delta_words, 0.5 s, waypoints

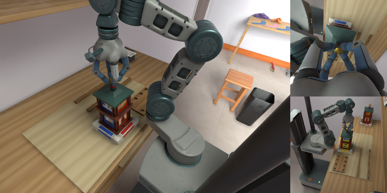R -94 354 463, 0 100 0, -38 0 93, 21, tips 0 -21 157, 20 0 157, 0 20 157, -21 0 157. Base. Camera 655, 5 68 73, 100 -8 0

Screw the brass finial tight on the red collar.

R up 2 cw 1 open 17t500489501i511500500m500512500r489500501 B500500500
